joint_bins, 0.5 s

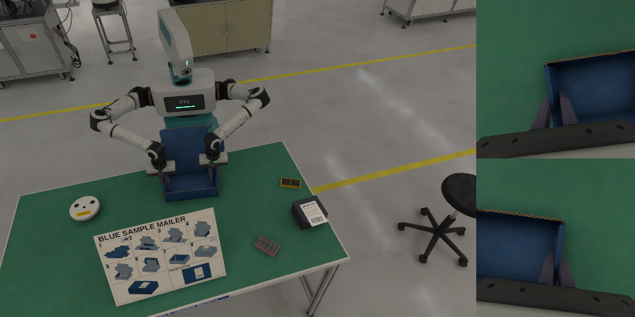R joints 107 28 -111 92 -76 77 60, 488 -123 15, 1 0 -100, 0 -100 0, 9. L joints 116 25 -120 92 -66 71 58, 484 116 35, 1 -2 -100, 1 -100 2, 20. Torso joints 256. Base. Camera 1448 128 1182, -69 8 -72, 12 99 -1

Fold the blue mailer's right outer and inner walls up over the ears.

127 127 128 126 128 128 127 8 120 127 125 126 124 123 127 21 128 128 128 128
